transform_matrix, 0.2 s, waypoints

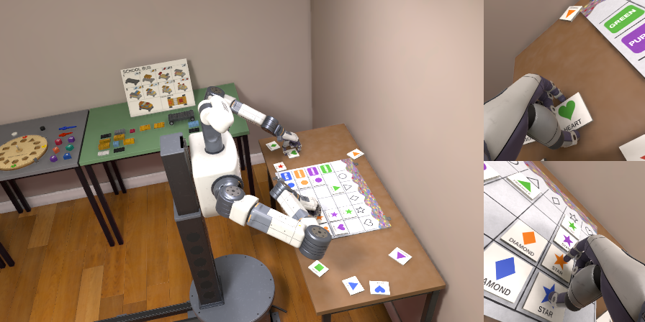R 410 -98 33, 11 -7 -99, 99 0 11, 38, tips 15 11 124, 15 84 125, 6 43 73, -10 41 65, -22 39 59. L 452 394 15, 0 0 -100, -100 -8 0, 36, tips 15 -12 125, 15 -82 126, 6 -43 72, -10 -40 64, -21 -39 58. Base. Camera 47 -1416 1474, 6 78 -63, 98 -16 -11
right matrix: 0.009 0.994 0.109 0.410 0.998 -0.001 -0.070 -0.098 -0.069 0.110 -0.992 0.033; gripper: 0.038; thumb: 0.015 0.011 0.124; index: 0.015 0.084 0.125; middle: 0.006 0.043 0.073; ring: -0.010 0.041 0.065; little: -0.022 0.039 0.059
left matrix: 0.077 -0.997 0.003 0.452 -0.997 -0.077 -0.002 0.394 0.002 -0.003 -1.000 0.015; gripper: 0.036; thumb: 0.015 -0.012 0.125; index: 0.015 -0.082 0.126; middle: 0.006 -0.043 0.072; ring: -0.010 -0.040 0.064; little: -0.021 -0.039 0.058
base: 0.000 0.000 0.000

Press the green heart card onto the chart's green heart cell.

right matrix: 0.004 0.992 0.127 0.413 0.998 0.005 -0.068 -0.098 -0.068 0.127 -0.990 0.019; gripper: 0.039; thumb: 0.015 0.010 0.124; middle: 0.006 0.043 0.074; ring: -0.010 0.041 0.066; little: -0.021 0.039 0.059
left matrix: 0.077 -0.997 0.003 0.452 -0.997 -0.077 -0.002 0.394 0.002 -0.002 -1.000 0.013; gripper: 0.034; thumb: 0.015 -0.013 0.125; index: 0.015 -0.080 0.126; middle: 0.006 -0.043 0.071; ring: -0.010 -0.040 0.063; little: -0.021 -0.040 0.057
